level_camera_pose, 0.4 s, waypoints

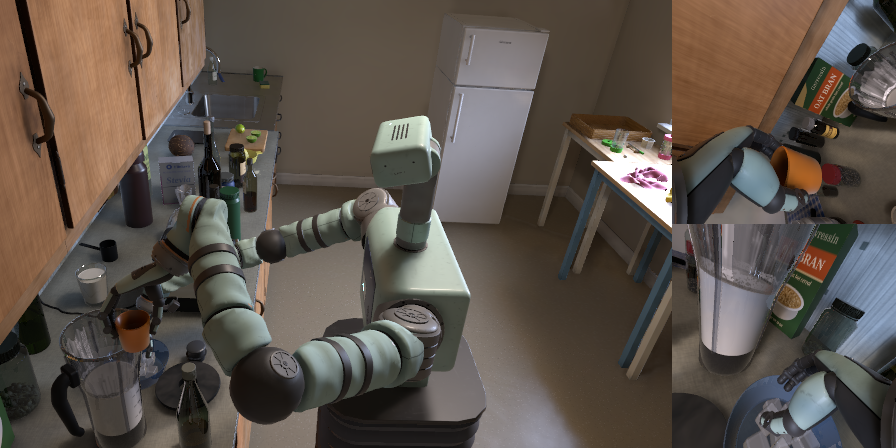R -419 950 938, 18 94 -30, -86 0 -51, 38, tips 13 14 104, 18 65 105, 4 64 105. L -277 572 626, -2 94 -34, 96 12 26, 42, tips 13 -12 104, 18 -67 105, 4 -66 105. Base. Camera 1036, 4 50 87, 100 -7 0
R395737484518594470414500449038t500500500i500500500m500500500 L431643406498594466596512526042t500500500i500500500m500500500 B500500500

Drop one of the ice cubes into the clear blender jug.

R395740485518594471414500448038 L431643407498594466596511526027t501487498i499510499m500505498
